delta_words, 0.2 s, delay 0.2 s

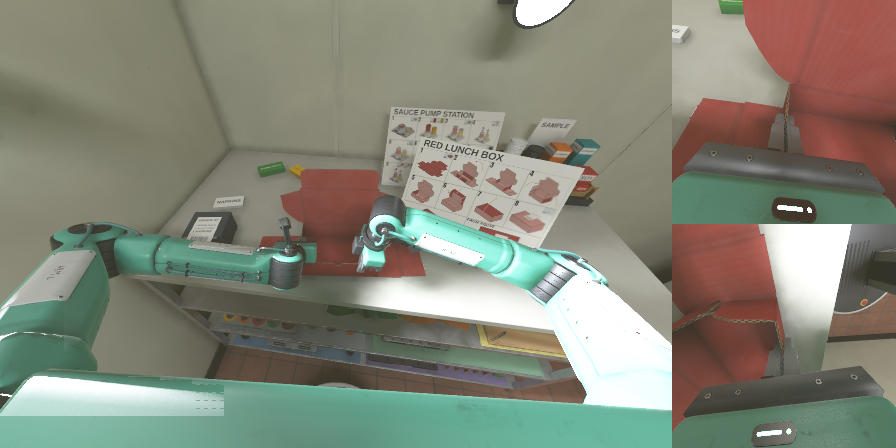R 70 544 336, -19 98 1, -2 1 -100, 2. L -106 553 437, 3 56 83, 100 0 -3, 2. Base. Head 3 47. Camera 598, 0 74 68, 100 0 0

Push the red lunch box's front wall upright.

R down 2 tipnear 1 tipright 1 open 43 L down 10 away 1 tipaway 1 close 2 B500500500
